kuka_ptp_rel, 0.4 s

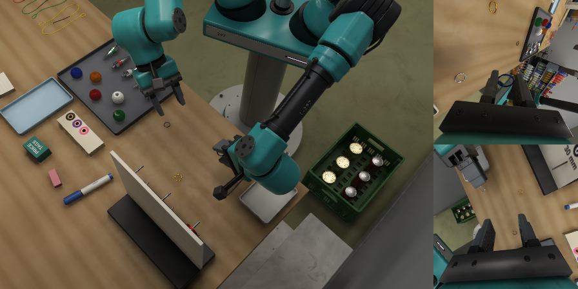R joints -14 31 96 9 37 -45, 659 -109 195, 27 48 -83, 79 -61 -10, 46. L joints -9 53 67 31 78 -23, 683 46 109, -32 -71 -63, -26 -57 78, 29. Camera 1118 165 972, -45 -15 -88, -38 92 4

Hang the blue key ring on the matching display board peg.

R: PTP_REL {A1 -4.07, A2 5.98, A3 -3.17, A4 12.48, A5 -5.72, A6 -16.20}
L: PTP_REL {A1 3.97, A2 2.78, A3 -6.66, A4 12.98, A5 12.35, A6 -1.50}
L: GRIP(0.3)
